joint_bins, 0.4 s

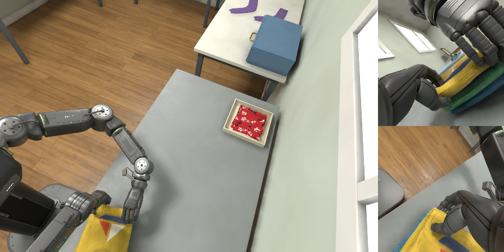R joints 102 5 -106 94 105 -57 -11, 408 104 870, 3 -33 -94, -10 94 -33, 31, tips 12 18 105, 18 62 105, 3 62 106, -10 61 103, -24 62 93. L joints 60 50 -69 85 143 -53 -82, 535 115 867, 6 -59 -81, -8 80 -59, 31, tips 13 -18 104, 18 -62 105, 3 -62 105, -11 -61 102, -24 -63 92. Torso joints 625. Base. Camera 726 12 1797, -9 54 -84, 95 31 10

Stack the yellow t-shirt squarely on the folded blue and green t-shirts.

122 127 131 126 125 137 127 110 128 130 129 128 126 128 128 128 128 128 128 128 128 129 127 138 134 120 130 115 123 141 109 128 125 128 128 129 128 128 129 128 128 128 128 128 127 128 128 128 128 128
